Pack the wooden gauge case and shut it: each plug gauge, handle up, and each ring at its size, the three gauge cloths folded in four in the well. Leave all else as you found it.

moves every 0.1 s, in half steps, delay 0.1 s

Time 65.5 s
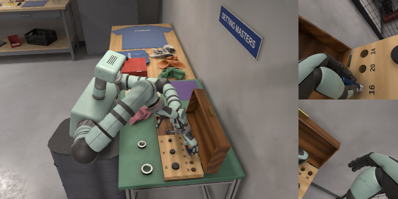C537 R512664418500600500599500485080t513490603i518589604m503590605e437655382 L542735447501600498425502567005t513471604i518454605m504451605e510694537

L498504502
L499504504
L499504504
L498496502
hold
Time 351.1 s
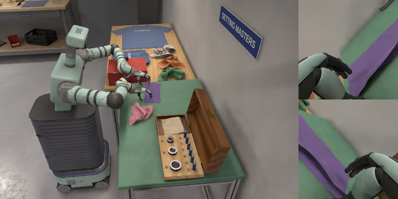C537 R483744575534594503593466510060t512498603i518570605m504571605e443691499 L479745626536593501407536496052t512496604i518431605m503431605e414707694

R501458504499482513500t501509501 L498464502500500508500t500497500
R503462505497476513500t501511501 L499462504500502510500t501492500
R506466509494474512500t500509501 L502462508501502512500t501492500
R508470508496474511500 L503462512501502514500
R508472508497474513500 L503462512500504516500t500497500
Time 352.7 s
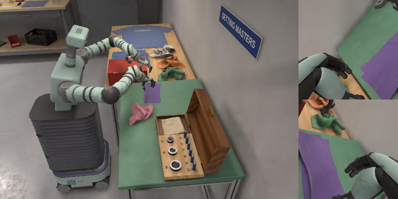C537 R487726580507600505581491558050t512508605i518570605m504571605e439680494 L481725632509600499400509503046t513490605i518431605m503431605e413691695

L512508499500506502500t500489500i500511500m500511500
L520512499502508502500t500497500i500502500m500501500
L524514499502508502500i500501500m500501500
L528518498502510502500t500497500i500503500m500503500
L531520499504512501500t500496499i500504499m500503499
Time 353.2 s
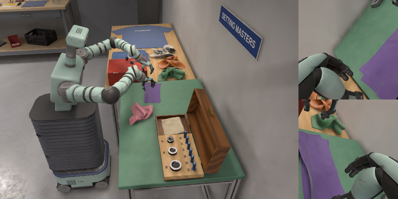C537 R487726580507600505581491557050t512508605i518570605m504571605e439680494 L486729632507600500401507509036t513485605i518437605m503436605e415694693

L531520499505510503500t501490498i500507499m500504499
L531520499503510503500t500497500i500502500m500503500
L532520497502512502500t500497500i500502500m500501500
L532520497504512501500t499502501i500499501
L531522499504512501500t500498500i500502500m500501500
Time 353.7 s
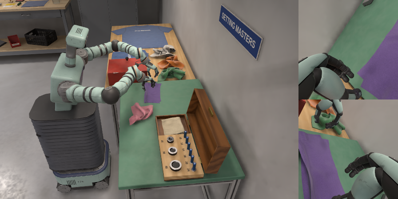C537 R487726580507600505581491557050t512508605i518570605m504571605e439680494 L496735631504600503402503521024t513478604i518443605m503441605e420699688

L527524500504510501500t500501500i500499500
L524524499502510502500
L522526499502508500500
L516526498
L510524498
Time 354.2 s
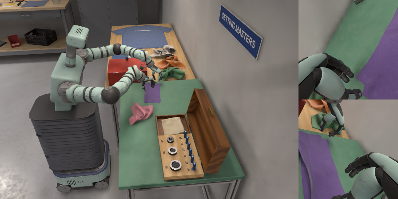C537 R487726580507600505581491557050t512508605i518570605m504571605e439680494 L503743631502600506404500529024t513479604i518442605m503442605e423704683

L504522499500500500500
L500516500
L500506500
hold
hold
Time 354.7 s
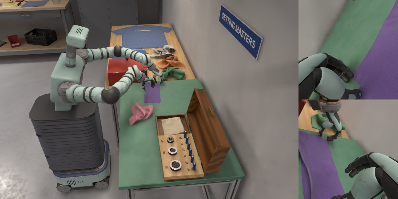C537 R487726580507600505581491557050t512508605i518570605m504571605e439680494 L505748631502600506404500530025t513480604i518442605m503442605e423706682

hold
L498500500
hold
hold
L498502500i500500501
hold
Lt500500501
hold
hold
Li500499500
Lt500500499
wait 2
Lt500497500i500503500m500502500
L500502500t500496500i500505500m500504500
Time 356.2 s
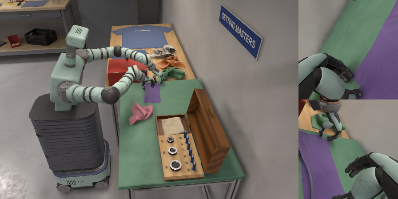C537 R487726580507600505581491557050t512508605i518570605m504571605e439680494 L505748631503600506404501530024t513479604i518443605m503443605e423706682

L502502500
L502502500t500496500i500506500m500504500
L502502500t500497500i500506500m500504500
L504502499t500497500i500506500m500504500
L504502499t500496500m500504500
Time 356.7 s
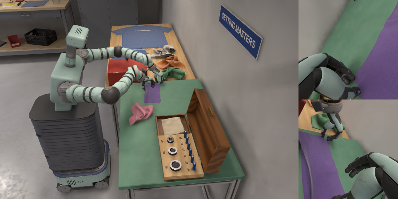C537 R487726580507600505581491557050t512508605i518570605m504571605e439680494 L507748631503600506404501530012t513474604i518450606m503449605e424707681

L502502498m500504500
L502502498t500496500i500501500m500504500
Lt500499500i500501500m500499500
Lt500495499i500504499m500501500
Lt501490497i500507498m500503499
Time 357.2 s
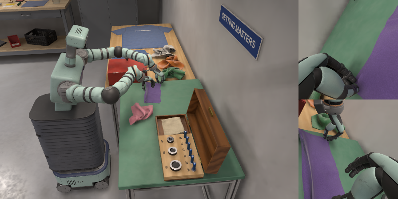C537 R487726580508600505581491557050t512508605i518570605m504571605e439680494 L507748630502600506404501530004t513470604i517455605m503452605e425707680

L498500500t501487495i500509496m500505498
Lt501490496i499507497
hold
Lt502494498
Lt502493498i500506498
Ri500499500 Lt502494498i500506498
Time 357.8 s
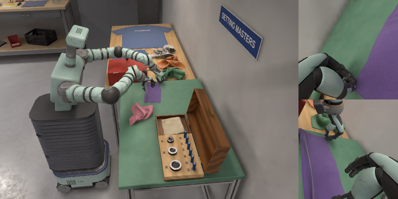C537 R487726580508600505581491557050t512508605i518570605m504571605e439680494 L508748630502600506404500530000t512464602i517458604m503456603e425707680

Rt500504500i500497500m500499500 L498492500t502500500i501499500m500495501
Rt500501500i500499500 L498484500t501513502i500488501m500488502
L498482498t501522502i501478502m500484502
L498486498t500521502i500482501m500483501
R498500502498494500500 L498488500i500486500
R502502508498486500500 L496488501t500506500
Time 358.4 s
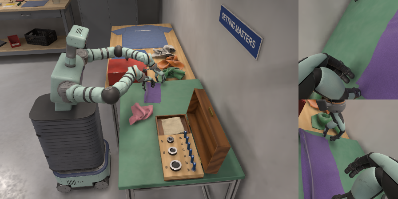C537 R487726580507600505581491558047t512509605i518569605m504570605e439680495 L508745630502600506404500530032t512483605i518439606m503439605e425705680

R505506513498480500500 L497484503498498500500
R506508515498478500500 L497476503498496500500
R506508517498474500500 L495466505496494501500
R506510519498470500500 L494458508494492501500
R506510519498468500500 L490454510494492501500
